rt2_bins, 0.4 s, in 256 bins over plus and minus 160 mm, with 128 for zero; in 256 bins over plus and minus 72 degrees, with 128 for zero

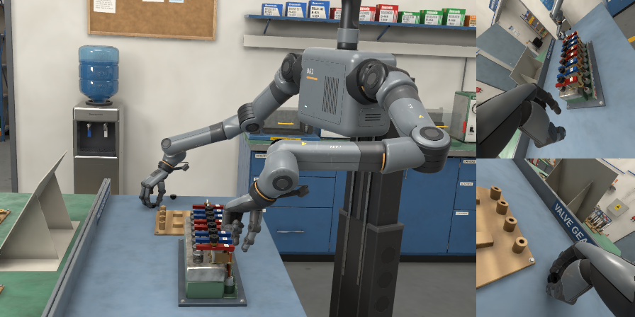R 446 -618 18, 0 0 -100, 99 16 0, 17, tips 17 30 123, 25 64 125, 6 64 124, -13 40 63. L 539 299 217, 17 4 -98, -25 97 0, 13, tips 16 -26 123, 25 -67 125, 6 -43 74, -13 -40 67. Base. Camera 1129 1417 719, -44 -87 -23, -89 45 5

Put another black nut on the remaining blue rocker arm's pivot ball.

0 128 128 136 128 128 128 247 128 128 128 128 128 128 128 128 128 128 128 125 128 128 128 128 128 128 221 128 128 128 128 128 128 128 128 128 128 128 128 128 128 128
